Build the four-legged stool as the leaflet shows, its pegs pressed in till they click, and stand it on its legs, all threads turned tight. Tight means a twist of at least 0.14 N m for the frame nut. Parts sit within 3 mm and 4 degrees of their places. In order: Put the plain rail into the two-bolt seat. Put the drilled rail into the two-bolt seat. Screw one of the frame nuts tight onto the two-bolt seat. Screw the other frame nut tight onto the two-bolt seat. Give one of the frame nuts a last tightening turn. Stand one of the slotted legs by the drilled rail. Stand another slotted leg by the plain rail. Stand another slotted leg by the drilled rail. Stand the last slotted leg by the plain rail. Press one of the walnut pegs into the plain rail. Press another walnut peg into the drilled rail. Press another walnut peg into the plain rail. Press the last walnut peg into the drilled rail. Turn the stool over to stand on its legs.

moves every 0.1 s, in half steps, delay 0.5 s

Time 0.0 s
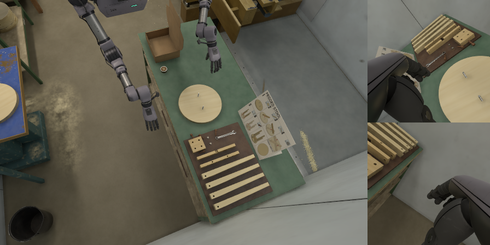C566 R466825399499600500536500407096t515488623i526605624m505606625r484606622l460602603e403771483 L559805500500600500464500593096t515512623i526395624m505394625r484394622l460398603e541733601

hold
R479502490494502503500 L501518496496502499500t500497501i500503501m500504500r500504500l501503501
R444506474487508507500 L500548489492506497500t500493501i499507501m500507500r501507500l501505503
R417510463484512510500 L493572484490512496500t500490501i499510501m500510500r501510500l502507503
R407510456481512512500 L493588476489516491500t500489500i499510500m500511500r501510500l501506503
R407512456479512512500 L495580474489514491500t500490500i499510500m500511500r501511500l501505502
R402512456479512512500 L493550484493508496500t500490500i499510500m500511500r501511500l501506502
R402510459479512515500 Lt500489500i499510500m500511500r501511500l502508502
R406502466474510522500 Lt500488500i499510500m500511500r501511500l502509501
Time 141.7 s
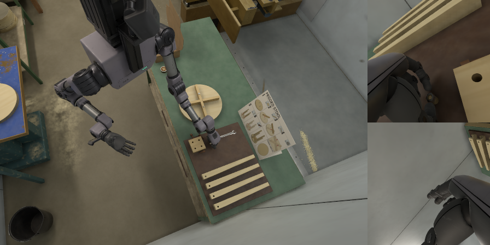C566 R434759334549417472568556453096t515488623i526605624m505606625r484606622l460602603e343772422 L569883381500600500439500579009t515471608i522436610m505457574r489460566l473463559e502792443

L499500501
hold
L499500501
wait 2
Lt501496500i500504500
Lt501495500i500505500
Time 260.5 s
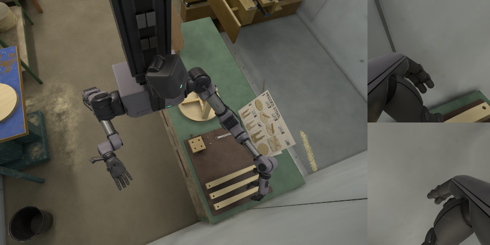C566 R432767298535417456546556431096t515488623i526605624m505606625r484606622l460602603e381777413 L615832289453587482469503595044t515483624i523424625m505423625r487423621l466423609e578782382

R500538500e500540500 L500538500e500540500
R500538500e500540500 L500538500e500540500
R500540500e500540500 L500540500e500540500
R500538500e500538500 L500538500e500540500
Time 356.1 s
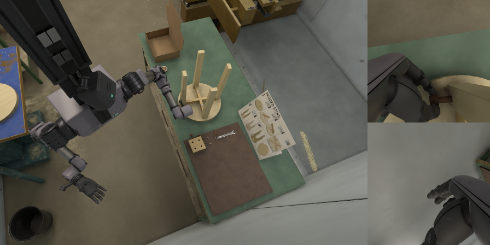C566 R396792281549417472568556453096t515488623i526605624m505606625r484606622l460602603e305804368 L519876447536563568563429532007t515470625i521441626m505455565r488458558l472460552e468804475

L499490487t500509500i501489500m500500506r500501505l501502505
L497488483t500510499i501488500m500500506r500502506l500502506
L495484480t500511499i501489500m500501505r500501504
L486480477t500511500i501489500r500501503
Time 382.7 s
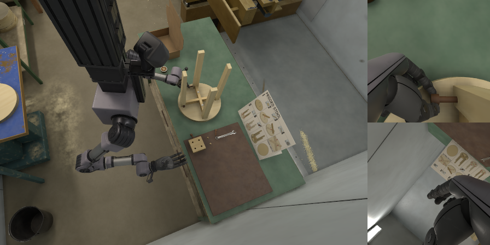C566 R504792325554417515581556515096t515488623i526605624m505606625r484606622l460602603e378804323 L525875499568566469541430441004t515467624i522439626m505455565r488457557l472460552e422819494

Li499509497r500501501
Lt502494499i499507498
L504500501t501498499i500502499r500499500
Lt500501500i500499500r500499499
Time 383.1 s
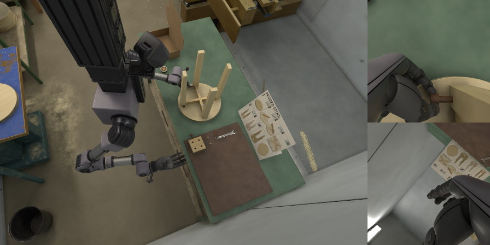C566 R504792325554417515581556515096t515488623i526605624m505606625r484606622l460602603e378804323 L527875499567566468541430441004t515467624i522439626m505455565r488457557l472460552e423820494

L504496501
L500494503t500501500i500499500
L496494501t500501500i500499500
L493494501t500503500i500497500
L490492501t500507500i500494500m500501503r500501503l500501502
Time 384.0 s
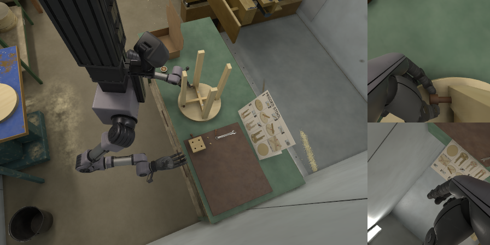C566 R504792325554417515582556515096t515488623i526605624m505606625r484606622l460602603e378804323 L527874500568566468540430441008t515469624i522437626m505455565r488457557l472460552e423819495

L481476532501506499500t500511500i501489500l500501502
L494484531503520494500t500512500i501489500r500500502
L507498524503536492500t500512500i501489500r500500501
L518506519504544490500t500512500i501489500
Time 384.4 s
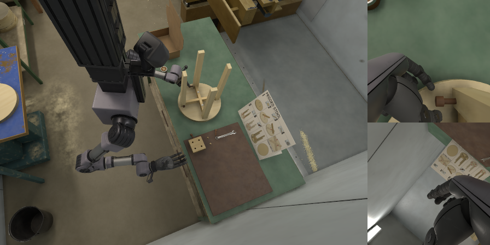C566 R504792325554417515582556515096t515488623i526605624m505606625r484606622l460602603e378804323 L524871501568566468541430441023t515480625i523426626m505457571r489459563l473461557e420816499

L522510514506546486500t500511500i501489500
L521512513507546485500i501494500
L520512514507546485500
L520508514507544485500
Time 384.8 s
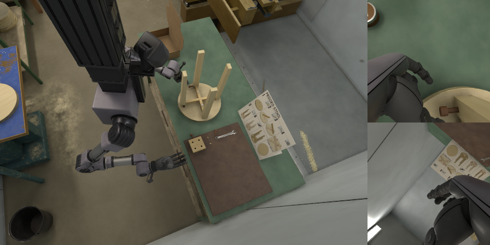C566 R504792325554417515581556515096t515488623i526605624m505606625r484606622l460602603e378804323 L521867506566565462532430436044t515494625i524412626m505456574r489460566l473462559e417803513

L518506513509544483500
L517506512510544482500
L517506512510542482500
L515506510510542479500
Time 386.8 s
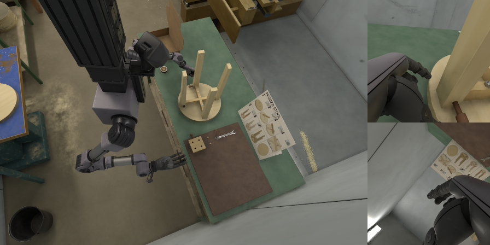C566 R504792325554417515582556515096t515488623i526605624m505606625r484606622l460602603e378804323 L534873513517570431405492469063t515506625i525401626m505456574r489460566l473462559e435795524

hold
hold
hold
L500500497500502500500i500501500
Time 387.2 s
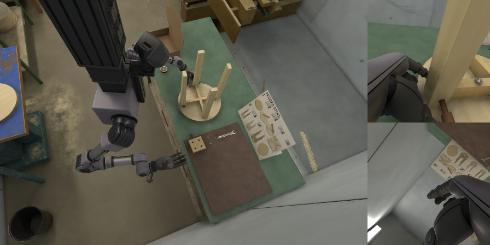C566 R504792325554417515582556515096t515488623i526605624m505606625r484606622l460602603e378804323 L536875506517571431405492469063t515506625i525401626m505456574r489460566l473462559e433801520

Lt501497500i500505500
L501500496t500493500i499508500
L501502496t500490500i499510500
L501502499t500490500i499510500
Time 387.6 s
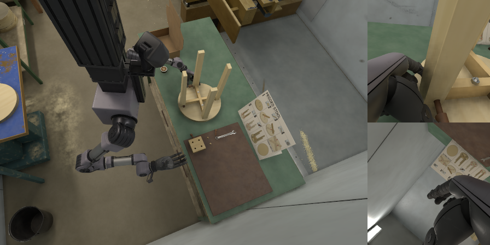C566 R504792325554417515582556515096t515488623i526605624m505606625r484606622l460602603e378804323 L537876504517571431405492469063t515506625i525401626m505456574r489460566l473462559e433803518

L504500501t500502500i500499500
L504500501t501493501i500508500m500500499r500500499
L504500501t502477500i499521499m500500497r500500497l500500498
L504500501t502462497i497535495
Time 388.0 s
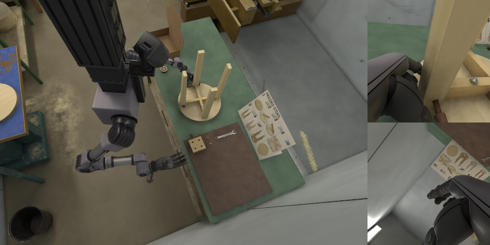C566 R504792325554417515582556515096t515488623i526605624m505606625r484606622l460602603e378804323 L537876503516571431405492470054t515501625i525408626m505456574r489460566l473462559e433803518

L506500503t502460496i497536494m500500497r500500497l500500497
L504500501t503462493i497538490m500500497r500500497
L504500501t505461493i497537490m500500497l500500498
Lm500500497r500500497l500500498
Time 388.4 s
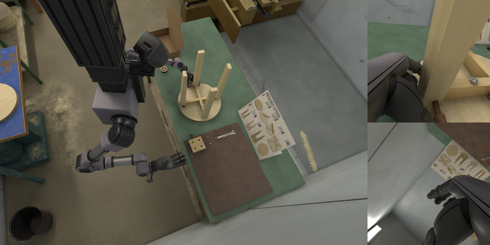C566 R504792325554417515581556515096t515488623i526605624m505606625r484606622l460602603e378804323 L537876503516571431405492470052t515501625i524412626m505456573r489460565l473462559e434804517

L501498501t505466493i497535490m500500497r500499497l500500498
L501498501t504470493m500500497l500499498
Lm500500497r500499498l500499498
L501498501m500500497r500499498l500499498
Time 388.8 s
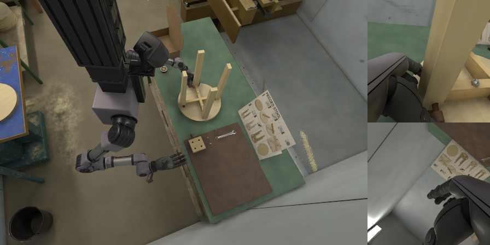C566 R504792325554417515582556515096t515488623i526605624m505606625r484606622l460602603e378804323 L538876504516571431405492470038t512491625i524418626m505456569r489460561l473462556e435804517

Lm500499498l500499498
L500498503r500499499
Lr500499499l500499499
L500498503501502499500l500499499
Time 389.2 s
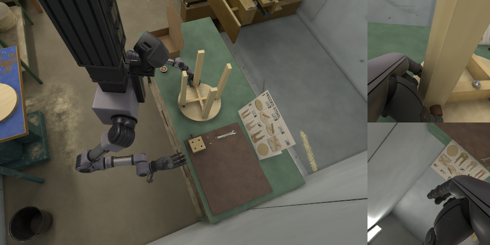C566 R504792325554417515582556515096t515488623i526605624m505606625r484606622l460602603e378804323 L539876504516571431405492469031t513485625i523421626m505456565r488459558l473462553e435805516

Lt503480497i498522495
Lt501495500i500505500l500501500
Lt499500500i500499500r500501501l500501501
Lt499500500
Lt499500500i500499500
Lt500501500
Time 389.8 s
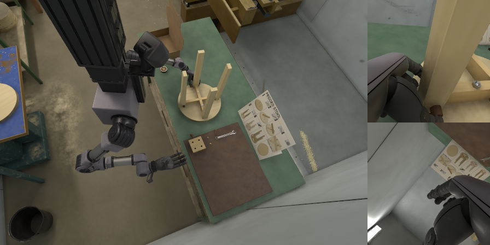C566 R504792325554417515582556515096t515488623i526605624m505606625r484606622l460602603e378804323 L539876504516571431405493470032t514486625i523422626m505455563r488457556l472460551e436805516

Lt500503500i500497500
Lt501505500i500496500m500501504r500501503l500501503
L497498506t501503500m500502507r500501505l500501505
L494492525i500499500m500502507r500502506
L491488542t501499500m500500506r500501506l500501504
L488486551m500499504l500501503
L491488542499498501500m500499503
L495492524r500500501
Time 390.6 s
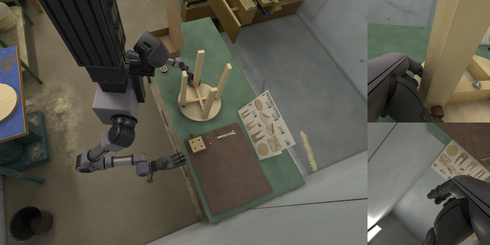C566 R504792325554417515582556515096t515488623i526605624m505606625r484606622l460602603e378804323 L539876504516571431405493470039t513491625i524417626m505456564r488458557l473461552e436805517

L498496507500500500500m500500501r500500501l500500501
hold
hold
hold
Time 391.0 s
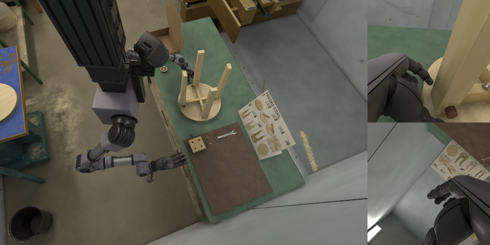C566 R504792325554417515582556515096t515488623i526605624m505606625r484606622l460602603e378804323 L537873512516571431405493470040t514491625i524416626m505457572r489460565l473463558e436799522

hold
L501500499
hold
hold
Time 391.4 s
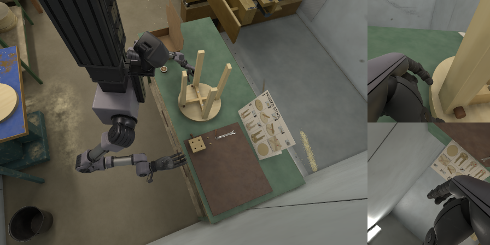C566 R504792325554417515582556515096t515488623i526605624m505606625r484606622l460602603e378804323 L537872515517571431405493470040t515491625i524416626m505457574r489460566l473463559e437797524

hold
Rm500497500
Rm500480498r501487501l501497502
Rm500453483r503461494l505476506
Ri500499500m500444459r505440468l511445493
Rm500461454r504449451l512440464
Rm500485467r501475453l507463452
Rl501491465
Rm500499496l500500488
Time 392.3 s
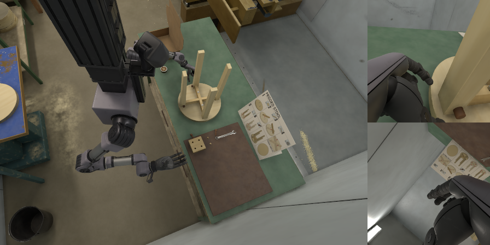C566 R504792325554417515582556515096t515488623i526605624m505600625r484603622l460602603e378804323 L537872515517571431405493470040t515491625i524416626m505457574r489460566l473463559e437797523

Rt500501500i500498501r500500497l500501496 L499500499
R493524498511502514500t500504501i499492501 L466494497491498508500
R485558496526502536500t500507501i499488501 L421488493481496518500
R477578494533504549500t500509501i499488500 L397484480476496524500
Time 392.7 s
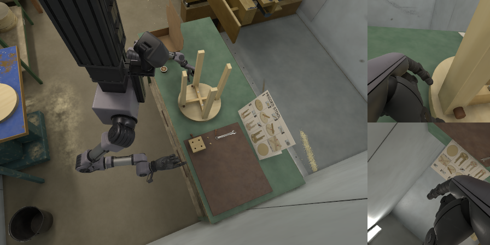C566 R504792325554417515582556515072t515488623i526604625m505544578r489540576l474536574e378804323 L537872515517571431405493470040t515491625i524416626m505457574r489460566l473463559e437797523

R479578490535506550500t500510501i499490500 L403482455471498525500
R480574486532508547500t500511500i499490500 L420478432471500522500
R479574487530508549500t500511500i499489500 L428476420470502521500
R479570490528508546500t500511500i499489500 L433476414471502519500
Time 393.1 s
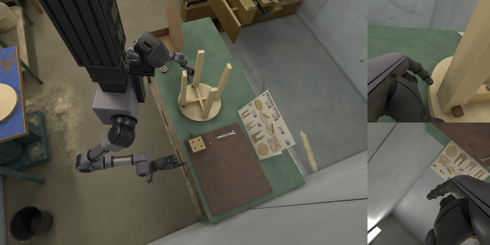C566 R504794324557419512579559516068t515489623i526602625m505543574r489540566l473537560e377804325 L535872514515569430405490469040t515491625i524416626m505457574r489460566l473463559e435794525

R480566488528508543500t500510500i499489500 L441474407471500517500
R480566488526508541500t500510500i499489500 L448474406470500512500
R480564491525508540500t500509500i500495500 L449474404470498509500
R478564491526510541500t500508500i500495500 L453470403469496508500
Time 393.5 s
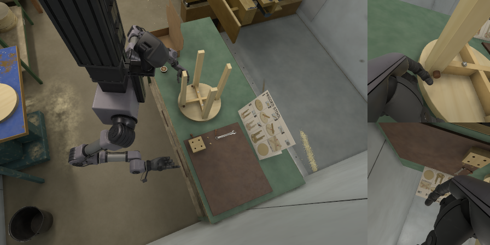C566 R500812321583445491555578531049t515501625i524586626m505543574r489540566l473538560e369797330 L513867505506556418410468471040t515491625i524416626m505457574r489460566l473463559e432775535

R475568491526510544500t500508500 L460466402466492505500
R470568490528510546500t500504499i499491498m500500499l500500499 L473460403465488501500
R465570487530512551500t499500500i500499500m500501500l500499500 L486452402460486497500
R462568490530512554500t500501500m500501500l500499500 L500444405459484492500
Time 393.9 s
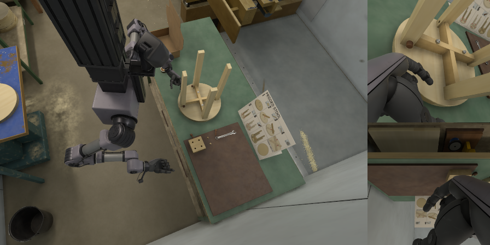C566 R496829319595479478530584546029t515514625i523572626m505543574r489540566l473538560e367793328 L500861484501538407415451479040t515491625i524416626m505457574r489460566l473463559e432767537

R459562492530512554500t500506499i500497499m500500499l500501500 L508436408459480492500
R456556495529512556500t500502500i500502500m500499500l500501500 L513428415459478489500
R456550495526512556500t500501500i500502500 L514424422458476488500
R459544495525514554500m500500501 L514422431459476487500
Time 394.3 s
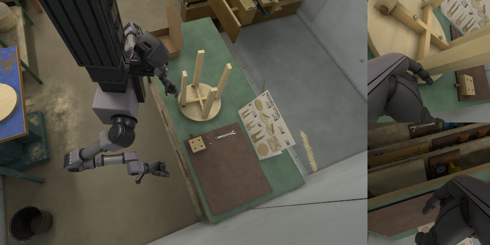C566 R490845316594515470507579561017t515523624i522566625m505543574r489540566l473538559e368791319 L492853463506514401418444487040t515491625i524416626m505457574r489460566l473463559e423773534

R460542497523514556500 L514416434458474485500
R472528497516510540500 L512412441459472484500
R489512497508504517500 L511408448459470484500
L506434466472478488500
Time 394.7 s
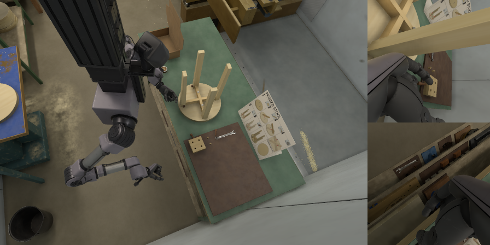C566 R480861314576558470484561578012t515527624i522564625m505544573r489540566l473538559e376787300 L493838442521482404416447492040t515491625i524416626m505457574r489460566l473463559e407787522

L503474486
L501496499499500499500
hold
hold
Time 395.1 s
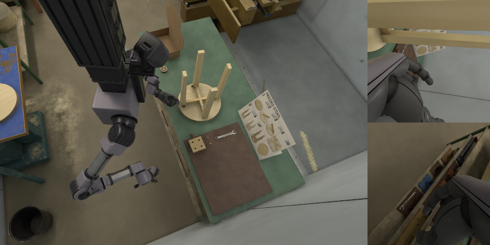C566 R470871314546585475474540588015t515525624i522567625m505544574r489540566l473538559e387785286 L497817428535450421412454490040t515491625i524416626m505457574r489460566l473463559e391801496

hold
hold
B500500504
B500500510
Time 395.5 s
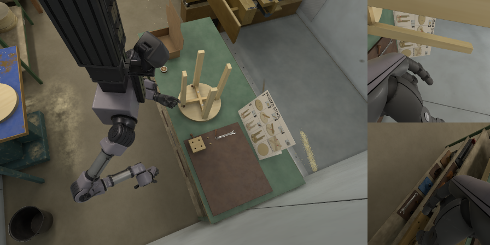C566 R470871314545586476473539588015t515525624i522567625m505544574r489540566l473538559e388785284 L498808424539439432411457487040t515491625i524416626m505457574r489460566l473463559e384805478

B500500517
B500500524
B500500530
B500500537
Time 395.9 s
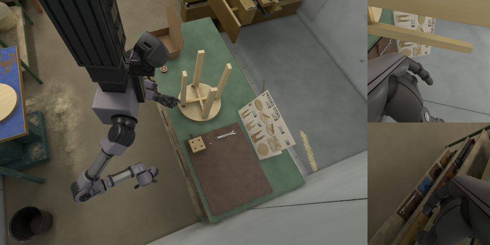C566 R470871314545586476473539588015t515525624i522567625m505544574r489540566l473538559e388785284 L498808424539439431411457487040t515491625i524416626m505457574r489460566l473463559e384805478

B500500542
B500500547
B500500554
B500500559
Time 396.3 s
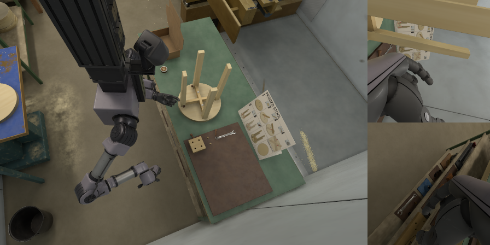C566 R475871316546586479468539587015t515525624i522567625m505544574r489540566l473538559e394785282 L496808428543439434412457482040t515491625i524416626m505457574r489460566l473463559e380805476

B500500562
B500500567
B500500571
B500500575
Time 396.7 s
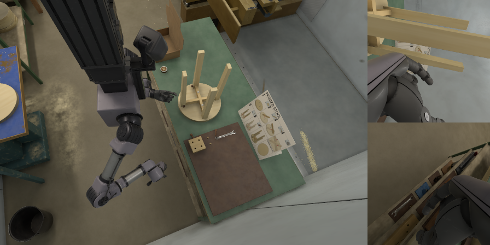C566 R486871323549586485457539581015t515525624i522567625m505544574r489540566l473538559e409785279 L492808437552439440415457470040t515491625i524416626m505457574r489460566l473463559e371805469

B500500578
B500500579
B500499580
B500499583
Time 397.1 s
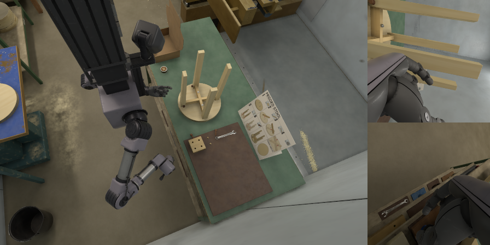C566 R500871336551586495441539571015t515525624i522567625m505544574r489540566l473538559e432785277 L483808449563439452422457454040t515491625i524416626m505457574r489460566l473463559e358805457

B500500584
B500501585
B500500582
B500500582
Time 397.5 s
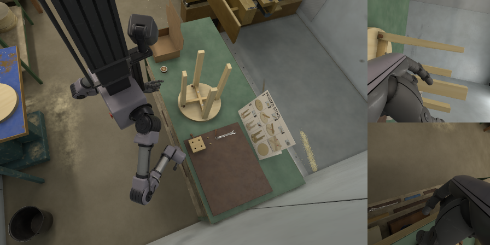C566 R513871355550586507426539555015t515525624i522567625m505544574r489540566l473538559e461785281 L470808460572439468436457437040t515491625i524416626m505457574r489460566l473463559e347804438

B500500581
B500500577
B500500575
L500500500 B500500573
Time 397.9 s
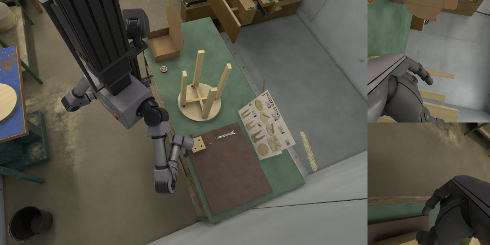C566 R521871377547586520415539535015t515525624i522567625m505544574r489540566l473538559e490785293 L453808468578439487454457422040t515491625i524416626m505457574r489460566l473463559e339804416

B500500569
B500500564
B500500559
B500500556
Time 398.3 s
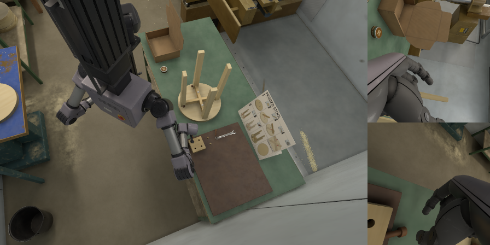C566 R524871400541586530409539513015t515525624i522567625m505544574r489540566l473538559e514785311 L435808472579439507474457414040t515491625i524416626m505457574r489460566l473463559e338804393

B500500550
B500500542
B500500537
B500500532
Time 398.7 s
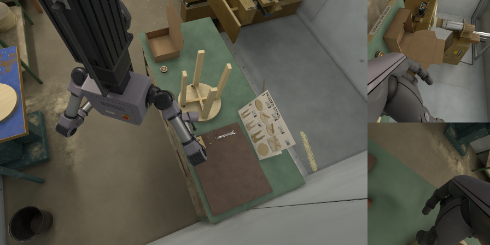C566 R522871420534586538408539494015t515525624i522567625m505544574r489540566l473538559e531785331 L420808471576439523492457410040t515491625i524416626m505457574r489460566l473463559e341804374

B500500525
B500500518
B500500512
hold
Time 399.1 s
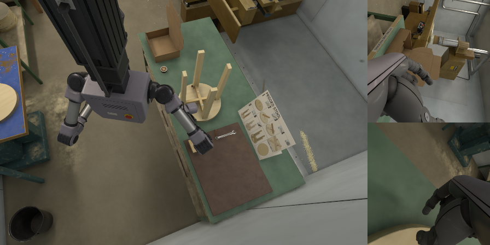C566 R518871433528586543410539480015t515525624i522567625m505544574r489540566l473538559e540785347 L410808469571439534506457410040t515491625i524416626m505457574r489460566l473463559e346805361

hold
hold
R502496465475508494500
R508492431449514488500
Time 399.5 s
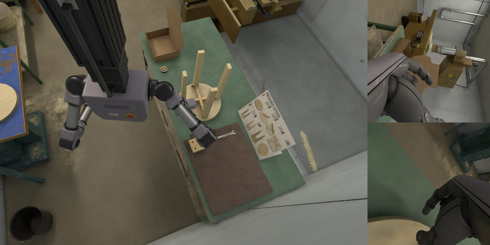C566 R515871439524586545412539474015t515525624i522567625m505544574r489540566l473538559e544785357 L405808468569439539512457411040t515491625i524416626m505457574r489460566l473463559e350805354

R520492420439516486500
R530496418438518485500
R537498420437520486500
R539502420438520488500
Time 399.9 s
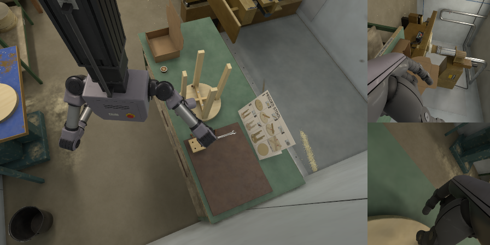C566 R515871438525587542412538473015t515525624i522567625m505544574r489540566l473538559e544785358 L404808468569439539513457411040t515491625i524416626m505457574r489460566l473463559e350805353

R548502426438520491500
R549506430441522493500
R539526454458516497500
R524544473473510498500
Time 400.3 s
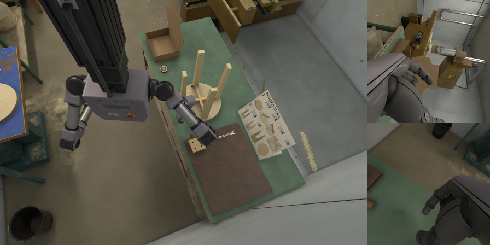C566 R520870419537593498412534468015t515525624i522567625m505544574r489540566l473538559e545787360 L404808468568439539513457411040t515491625i524416626m505457574r489460566l473463559e350805353

R506532489487504501500
hold
hold
hold
